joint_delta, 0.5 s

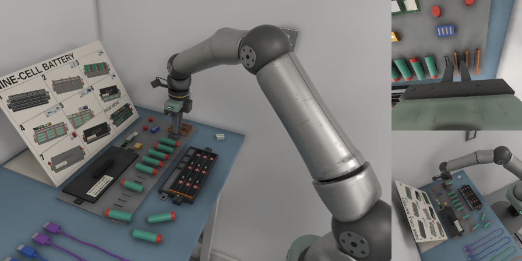R joints 26 45 -10 76 8 60 -37, 567 -332 830, 0 0 -100, -1 -100 0, 16. Torso joints 411. Camera 229 459 1379, 27 -80 -54, -93 -37 8

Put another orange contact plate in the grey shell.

R500500501500499500497484
